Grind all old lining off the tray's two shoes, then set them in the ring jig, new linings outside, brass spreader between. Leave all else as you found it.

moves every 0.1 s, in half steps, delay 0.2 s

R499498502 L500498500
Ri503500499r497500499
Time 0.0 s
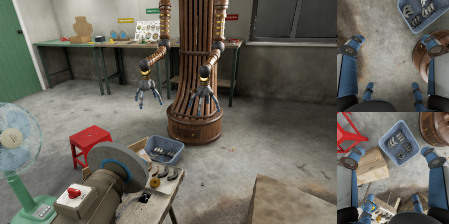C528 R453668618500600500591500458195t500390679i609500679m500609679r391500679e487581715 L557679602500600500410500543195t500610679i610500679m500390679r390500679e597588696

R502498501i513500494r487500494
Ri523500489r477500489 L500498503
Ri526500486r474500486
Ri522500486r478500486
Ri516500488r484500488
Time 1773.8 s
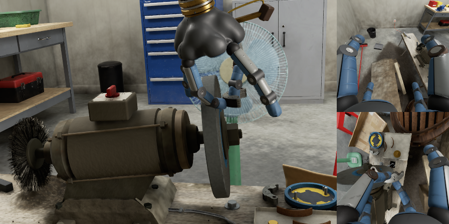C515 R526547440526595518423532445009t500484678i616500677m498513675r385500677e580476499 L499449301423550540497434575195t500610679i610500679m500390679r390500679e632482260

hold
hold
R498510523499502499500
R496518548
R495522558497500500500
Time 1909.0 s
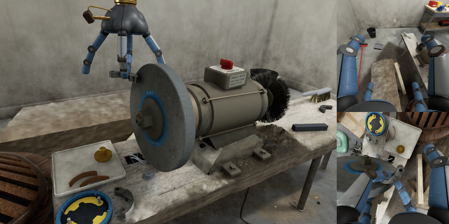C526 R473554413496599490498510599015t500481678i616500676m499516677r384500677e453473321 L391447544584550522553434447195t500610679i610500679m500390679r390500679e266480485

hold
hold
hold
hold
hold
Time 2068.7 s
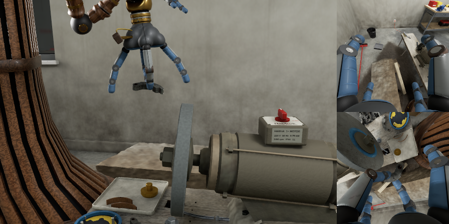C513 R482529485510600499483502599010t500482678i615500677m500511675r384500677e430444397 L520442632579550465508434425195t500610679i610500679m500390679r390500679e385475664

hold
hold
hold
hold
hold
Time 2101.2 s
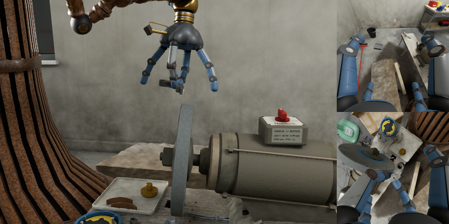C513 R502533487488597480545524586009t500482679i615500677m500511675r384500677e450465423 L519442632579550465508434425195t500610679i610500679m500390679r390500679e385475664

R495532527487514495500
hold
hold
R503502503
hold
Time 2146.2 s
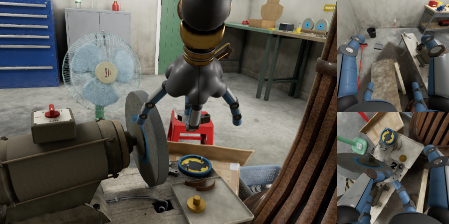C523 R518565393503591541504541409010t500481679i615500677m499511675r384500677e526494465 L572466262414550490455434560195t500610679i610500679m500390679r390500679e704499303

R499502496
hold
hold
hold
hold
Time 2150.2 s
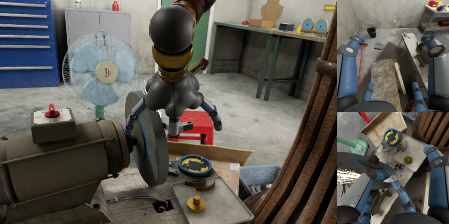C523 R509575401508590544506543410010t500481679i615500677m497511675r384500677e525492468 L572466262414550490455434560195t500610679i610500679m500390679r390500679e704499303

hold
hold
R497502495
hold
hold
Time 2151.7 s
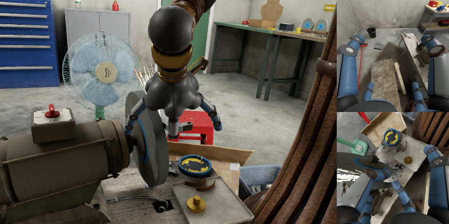C523 R509575401508590544505543410010t500481679i615500677m497511675r384500677e525492468 L572466262414550490455434560195t500610679i610500679m500390679r390500679e704499303

Rt499519488m507487493
hold
hold
hold
hold
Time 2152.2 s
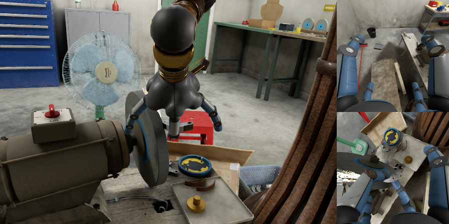C523 R509575401507590543505543410010t500481679i615500677m498511675r384500677e525492468 L572466262414550490455434560195t500610679i610500679m500390679r390500679e704499303

hold
hold
R495502495
hold
hold
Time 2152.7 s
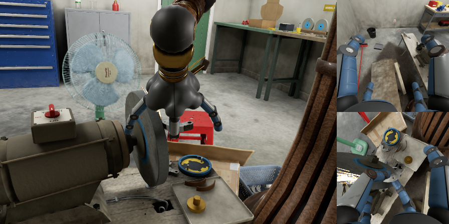C523 R509575401508590543505543410011t500480679i615500677m498511675r384500677e525492468 L572466262414550490455434560195t500610679i610500679m500390679r390500679e704499303

hold
hold
hold
hold
hold
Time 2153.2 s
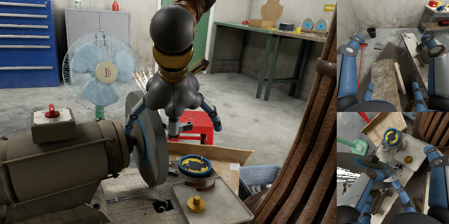C523 R509575401508590543505543410010t500480679i615500677m498511675r384500677e525492468 L572466263414550490455434560195t500610679i610500679m500390679r390500679e704499303

R497502495498498502500
hold
hold
hold
hold
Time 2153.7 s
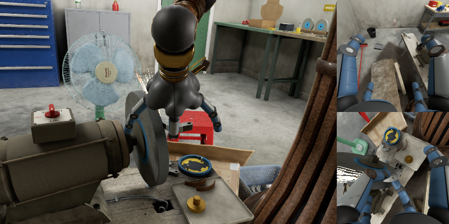C523 R509575401507590543504543410011t500480679i615500677m498511675r384500677e526492469 L572466263414550490455434560195t500610679i610500679m500390679r390500679e704499303

hold
hold
R499502494
R499502494498496502500
hold
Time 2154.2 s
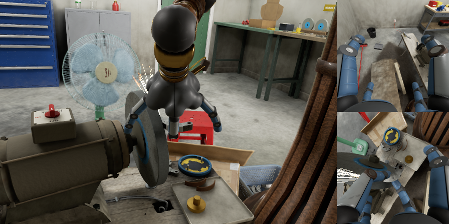C523 R509575401507590543504543410010t500480679i615500677m498511675r384500677e526492469 L572466262414550490455434560195t500610679i610500679m500390679r390500679e704499303

hold
hold
Rt499519488m506486491
Rt499519488
Rt499520488
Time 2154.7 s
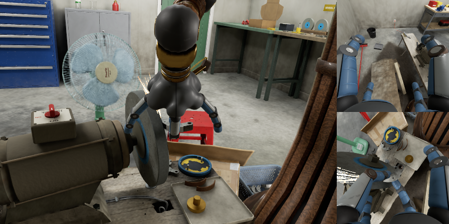C523 R509575401505590543504543410011t500480679i615500677m498511675r384500677e526492469 L572466262414550490455434560195t500610679i610500679m500390679r390500679e704499303

Rt499520488m506487492
Rt499520488
R503502497t499520488
R511502502t499520488
R515502503t499519489
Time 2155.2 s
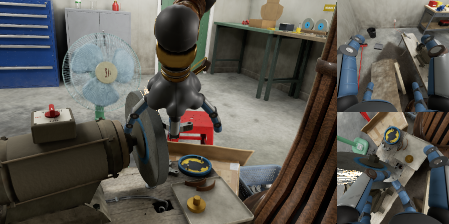C523 R509575401505590543504543410010t500480679i615500677m498511675r384500677e526492469 L572466262414550490455434560195t500610679i610500679m500390679r390500679e704499303

R515500503t499518489m504485491
R515492493e498496511
R515484484
R509488486
hold
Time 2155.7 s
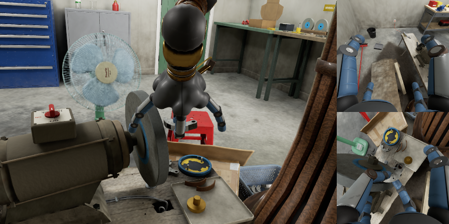C523 R513573401504591542505542409010t500481678i615500677m500512676r384500677e526492470 L572466262414550490455434560195t500610679i610500679m500390679r390500679e704499303

hold
Rt499518489m503484490
hold
hold
hold
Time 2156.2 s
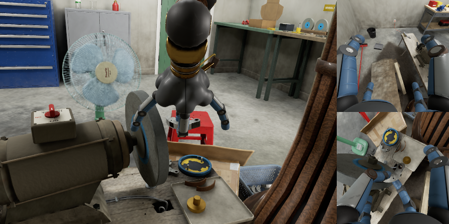C523 R513572400505590542505542409010t500481678i615500677m500512676r384500677e526493470 L572466262414550490455434560195t500610679i610500679m500390679r390500679e704499303

hold
hold
hold
hold
R514464491
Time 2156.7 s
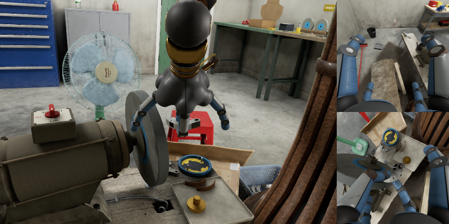C523 R513572400505590542505542409010t500481678i615500677m500512676r384500677e526493470 L572466262414550490455434560195t500610679i610500679m500390679r390500679e704499303

R530432489496496499500t499517490m502484490e495488522
R537432502483474496500e490466564
R539450520470452492500e489442607
R540462530461440492500e493424633
R538472534460434495500e499408642
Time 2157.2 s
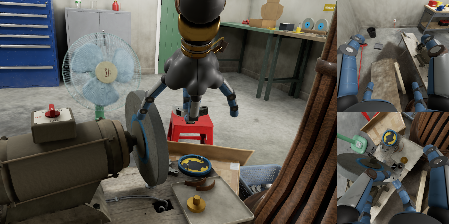C523 R519560400501594534518533407010t500481679i615500677m500512675r384500677e524486481 L572466262414550490455434560195t500610679i610500679m500390679r390500679e704499303

R538476534461432500500e507394640
R538478531464436504500e512390626
R525486519478460503500
R510494506
Rm501484490
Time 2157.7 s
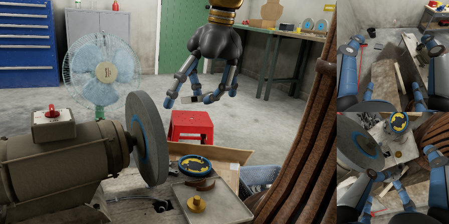C523 R529553408491599496570504428010t500481679i615500677m500512675r384500677e525464509 L572466263414549490455434560195t500610679i610500679m500390679r390500679e704499303

hold
hold
hold
hold
hold
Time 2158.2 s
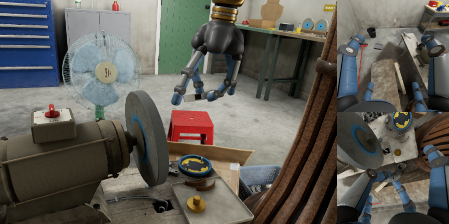C523 R529553408491600496570503429010t500481679i615500677m499512675r384500677e525464510 L572466262414550490455434560195t500610679i610500679m500390679r390500679e704499303

hold
hold
hold
Rm501483489
hold
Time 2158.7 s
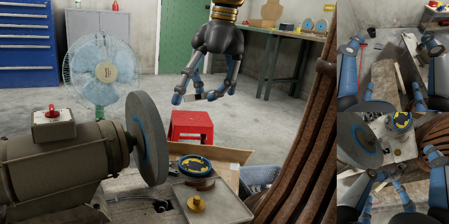C523 R529553408491600496570503429010t500481679i615500677m499512675r384500677e525464510 L572466262414550490455434560195t500610679i610500679m500390679r390500679e704499303

hold
hold
hold
R488512484509524496500
R475522471520548489500
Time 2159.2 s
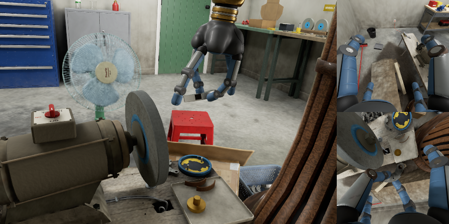C523 R529553408491600496570503429010t500481679i615500677m499511675r384500677e525464510 L572466262414550490455434560195t500610679i610500679m500390679r390500679e704499303

R471526463526556488500
R471524463529556492500e504570417
R473524463530556497500e505566413
R473524463531556499500e509562412
R474526465533554503500t500517490m500483489e511554411
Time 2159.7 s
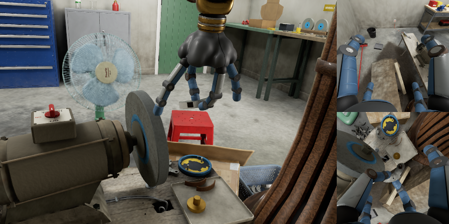C523 R523558402503598518534516407010t500481679i615500677m499511675r384500677e526484488 L571466262414550490455434560195t500610679i610500679m500390679r390500679e704499303

R473528469534552505500e509544414
R469534480528544506500e504528436
R463542498522532507500e492508463
R461544517512516506500e489494496
R461542527503504503500
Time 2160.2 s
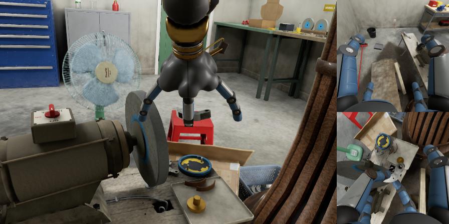C523 R516566396515590540489542410010t500481679i615500677m499511675r384500677e527494466 L572466262414550490455434560195t500610679i610500679m500390679r390500679e704499303

R468532523500500502500
R478520513
R489510505
hold
hold
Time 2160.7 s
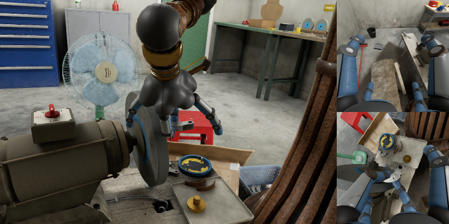C523 R508574402516589543484545412010t500481679i615500677m499511675r384500677e526493468 L572466262414550490455434560195t500610679i610500679m500390679r390500679e704499303

hold
R498502498
R496504501
hold
R500502498t500516490m499482488
hold
